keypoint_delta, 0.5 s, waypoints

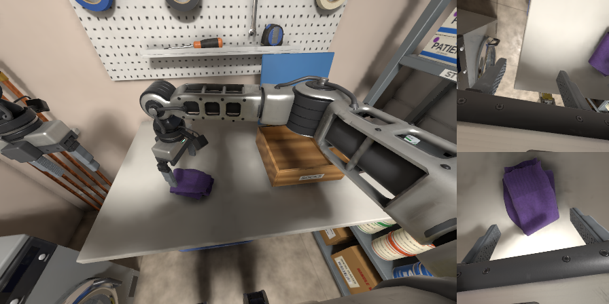R -133 354 285, 0 100 0, -27 0 -96, 110. L -381 300 235, 10 99 1, 98 -10 14, 80. Base. Head -8 46. Camera 451, 0 72 70, 100 0 0

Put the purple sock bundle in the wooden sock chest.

R508574503516500494483500506 L501500500499501500499501500 B500500500 E500499
